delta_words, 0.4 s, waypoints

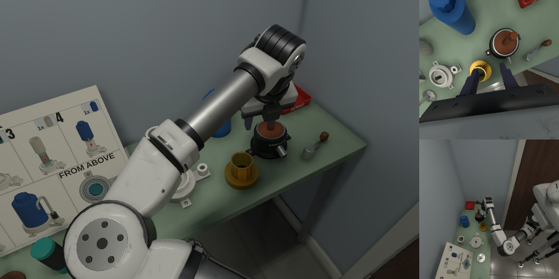R 86 433 450, -4 96 28, 98 -2 22, 46. Camera 601, -5 73 68, 100 7 0

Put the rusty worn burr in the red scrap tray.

R right 46 down 3 away 53 tipaway 18 cw 9 tipleft 4 close 1
